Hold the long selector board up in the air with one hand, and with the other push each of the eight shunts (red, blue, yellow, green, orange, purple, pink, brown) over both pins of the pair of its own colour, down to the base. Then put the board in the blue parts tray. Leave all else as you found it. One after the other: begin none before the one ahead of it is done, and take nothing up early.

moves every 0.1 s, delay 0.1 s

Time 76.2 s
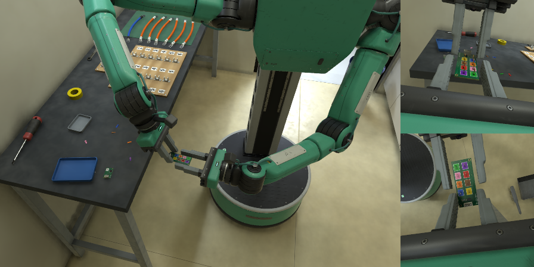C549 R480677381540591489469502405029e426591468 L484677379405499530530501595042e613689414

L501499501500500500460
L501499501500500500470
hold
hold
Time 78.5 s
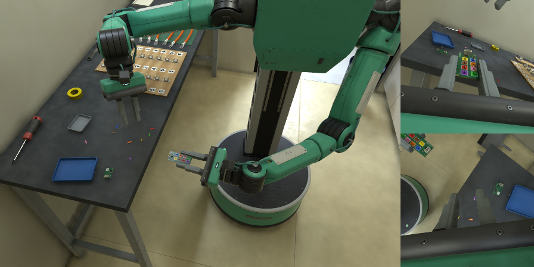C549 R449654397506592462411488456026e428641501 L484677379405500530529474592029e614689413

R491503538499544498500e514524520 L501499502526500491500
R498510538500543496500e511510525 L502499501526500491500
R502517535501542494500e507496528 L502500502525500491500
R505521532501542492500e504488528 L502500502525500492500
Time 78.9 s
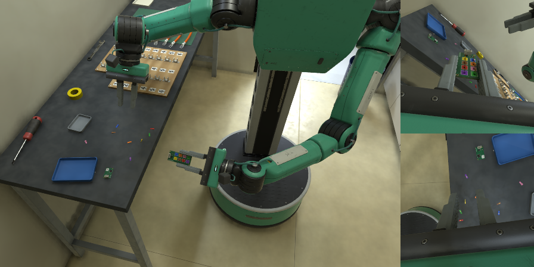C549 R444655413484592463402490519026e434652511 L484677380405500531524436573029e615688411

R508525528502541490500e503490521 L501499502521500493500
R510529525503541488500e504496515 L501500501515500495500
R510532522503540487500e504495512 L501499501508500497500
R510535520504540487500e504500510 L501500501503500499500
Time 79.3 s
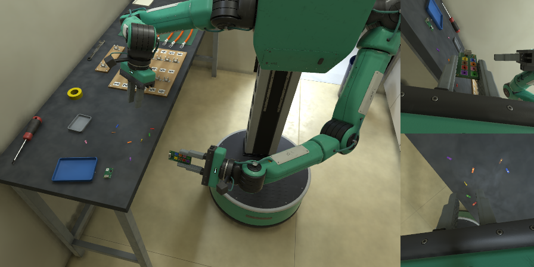C549 R447666425479595478432502573026e436650520 L484677380405501531516415550029e616687410

R510538518504540486500e507508507
R510542515504540486500
R509548512505537488500
R507553509505533489500
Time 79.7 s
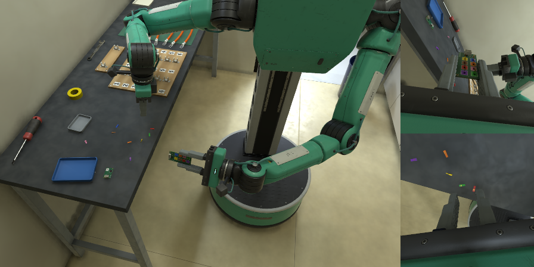C549 R451684432490599494486505599026e440653525 L484677380405501531515413548029e616688410

R505544506503521493500
R503530503
R501514501
R501504501
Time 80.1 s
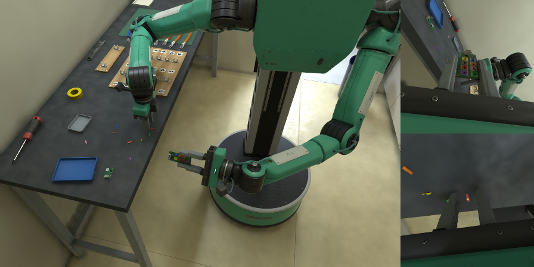C549 R452703435500600500519500598026e444659527 L484677380405501531515413548029e616688410

hold
hold
R501499501500500500495
R501500500500501500500
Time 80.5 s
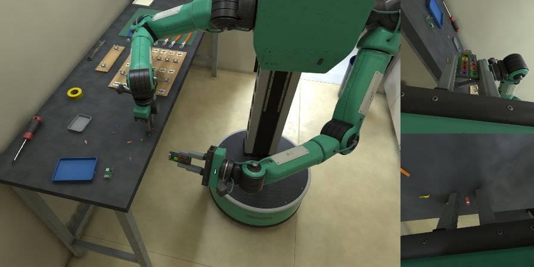C549 R452704435500600500518500598026e445659527 L484677380405501531515413548029e616688410

R500502500
R500503500499501500495
R501504501
R501505501500500500500
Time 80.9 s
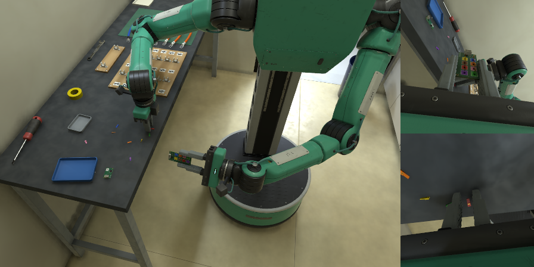C549 R452705435500600499520501598016e445660527 L484677380405501531515413548029e616688410

R501504501
R501499501
hold
hold
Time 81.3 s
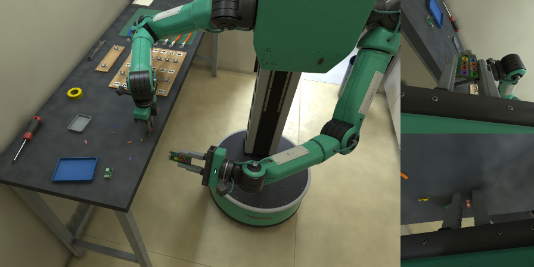C549 R452706435500600500520500598016e445660527 L484678380405501531515413548029e616688410

hold
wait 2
R501499501500500500490
hold
hold
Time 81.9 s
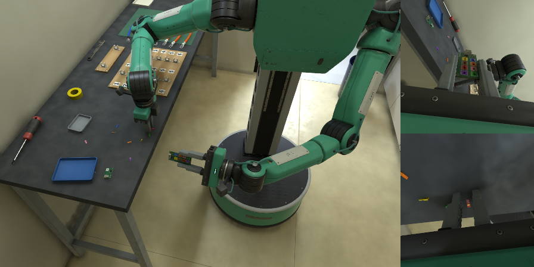C549 R452706435500600500520500598015e445660527 L484677380405501531515413548029e616688410

hold
hold
hold
R501488500
R500475499499499501500
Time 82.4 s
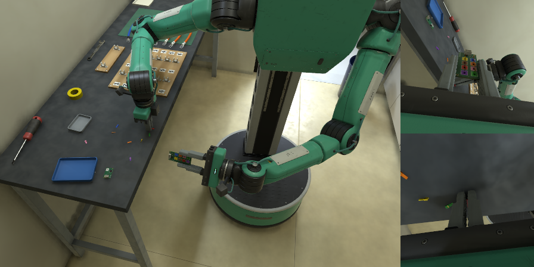C549 R452706435500600500520500598004e445660527 L484677380405501531515413548029e616688410

R500459494498494504500
R499447488497489508500e475468483
R498444479496483513500e468458476
R498447472495479515500e472462468
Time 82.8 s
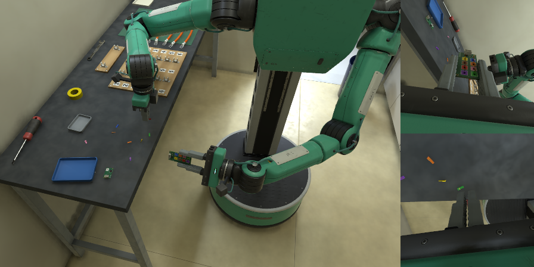C549 R451687431492600496508505600004e440653523 L484677380405501531515413548029e616688410

R499451465495477517500
R500455459495475518500
R502460453496473518500
R504464448497472517500
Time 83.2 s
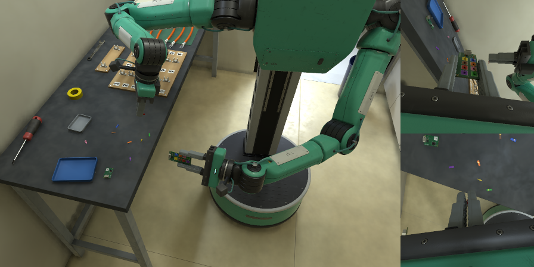C549 R451667414471594482470509595004e428637508 L484677380405501531515413548029e616688410

R509472446498472514500
R514479444498472511500
R522489445499472508500
R530497448500472506500
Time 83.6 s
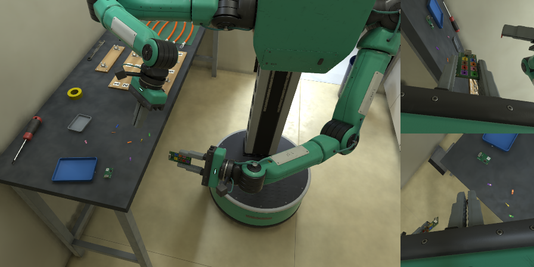C549 R455656390464587466433501574004e422612488 L484677380405501531515413548029e616688410

R539508456500474503500e507460455
R546517465500475500500e510473456
R550524477500478498500e510482460
R550526486499483497500e512483461
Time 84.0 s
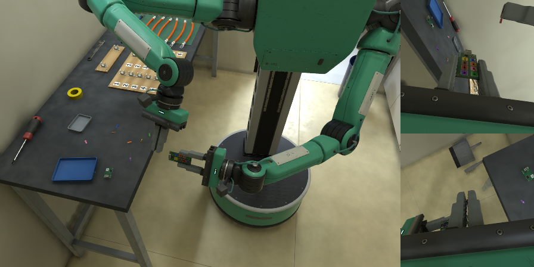C549 R473661372476586455410497543004e425593467 L484678380405501531515413548029e616688410

R541522494499490497500e512486466
R527514499e511487475
R513507502500499499500e507492487
R505502502
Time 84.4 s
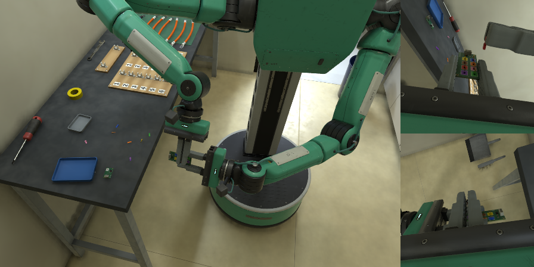C549 R487670369484586452405500532004e431586452 L484678380405501531515413548029e616688410

hold
hold
R499503502
R497506503
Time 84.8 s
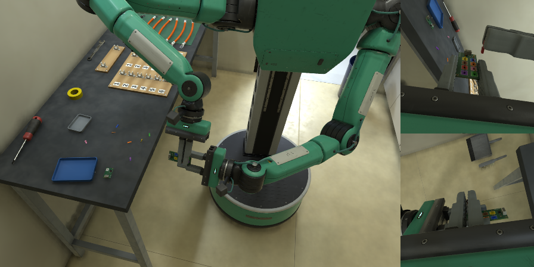C549 R488670370485587452405500531004e431585451 L484677380405501531515413548029e616688410

R495508503
R495508503e500499500
R498506504e502496498
R500504504e502495498
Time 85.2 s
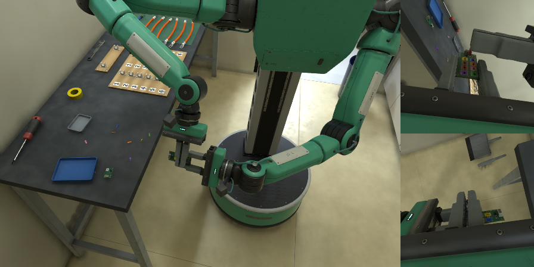C549 R485674371485587452405500531004e431586452 L484677380405501531515413548029e616688410

R502503505e501498499
R502502506
hold
hold
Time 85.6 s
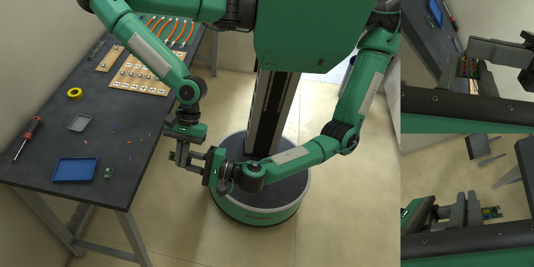C549 R485676372485587452405500531004e431585452 L484677380405501531515413548029e616688410

R502499501
hold
hold
R501499502
R501500502
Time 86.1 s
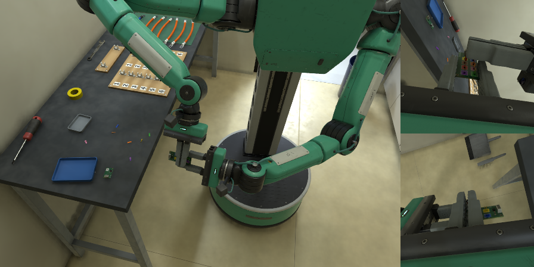C549 R486676373485587452405500531004e431585452 L484677380405501531515413548029e616688410

R502500503
R502501503
R503501505
R503502506
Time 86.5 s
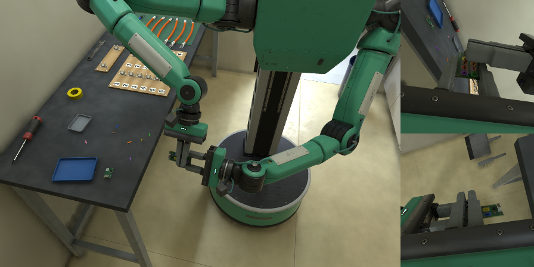C549 R486676373485586452405500531004e431586452 L484677380405501531515413548029e616688410

hold
R501501503501500499500
R501500502
hold
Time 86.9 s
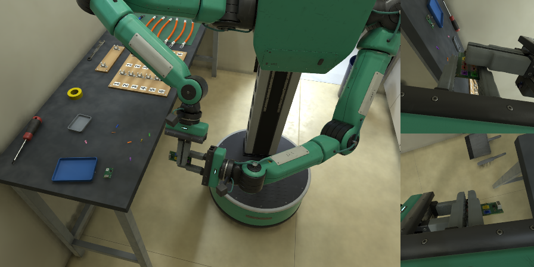C549 R486677374485587452405501531004e430586453 L484678380405501531515413548029e616688410

hold
R501499501
R501499501500500500509
hold
R501499501
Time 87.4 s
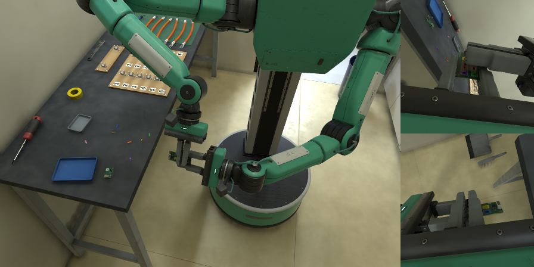C549 R486677374485587452405501531013e430586453 L484677380405501531515413548029e616688410

hold
R501498500
R500496496
R499493492
R499495493
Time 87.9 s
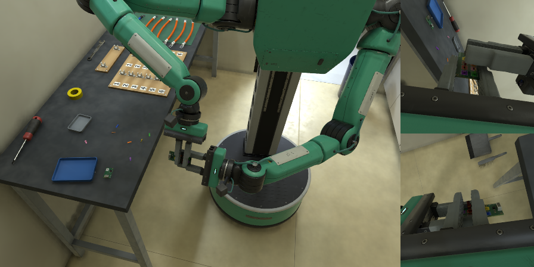C549 R486676373485587453405501531013e431586453 L484677380405501531515413548029e616688410

R499498497500500500487
R500500499
R501501500
R502501502
